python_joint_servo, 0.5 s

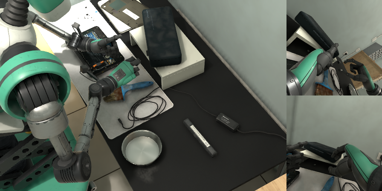R joints 29 23 -55 105 111 36 -69, 534 52 146, 57 48 -67, 79 -7 61, 32, tips 15 23 125, 24 70 125, 6 70 125, -10 40 66, -21 39 59. L joints 40 52 -58 79 21 49 110, 515 149 131, 4 -100 4, -100 -4 -1, 0, tips 67 -95 80, 23 -42 60, 5 -41 60, -12 -35 47, -29 -43 56. Torso joints 6. Camera 126 -988 1412, 24 56 -79, 88 -47 -6
right.servo_j([0.507, 0.407, -0.961, 1.837, 1.937, 0.630, -1.211])
right.gripper.move(0.032)
right.move_thumb(0.015, 0.023, 0.125)
right.move_index(0.024, 0.070, 0.125)
right.move_middle(0.006, 0.070, 0.125)
right.move_ring(-0.010, 0.040, 0.066)
right.move_little(-0.021, 0.039, 0.059)
left.servo_j([0.690, 0.905, -1.021, 1.386, 0.361, 0.852, 1.922])
left.gripper.move(0.000)
left.move_thumb(0.067, -0.095, 0.080)
left.move_index(0.023, -0.042, 0.060)
left.move_middle(0.005, -0.041, 0.060)
left.move_ring(-0.012, -0.035, 0.047)
left.move_little(-0.029, -0.043, 0.056)
torso.move(0.006)

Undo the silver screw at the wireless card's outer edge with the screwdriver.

right.servo_j([0.508, 0.406, -0.961, 1.836, 1.938, 0.629, -1.211])
right.move_thumb(0.015, 0.023, 0.124)
right.move_index(0.024, 0.069, 0.125)
left.servo_j([0.957, 0.849, -1.239, 1.119, 0.037, 1.195, 2.234])
left.move_thumb(0.065, -0.096, 0.079)
left.move_index(0.023, -0.045, 0.056)
left.move_middle(0.005, -0.044, 0.056)
left.move_ring(-0.012, -0.037, 0.046)
left.move_little(-0.029, -0.044, 0.055)
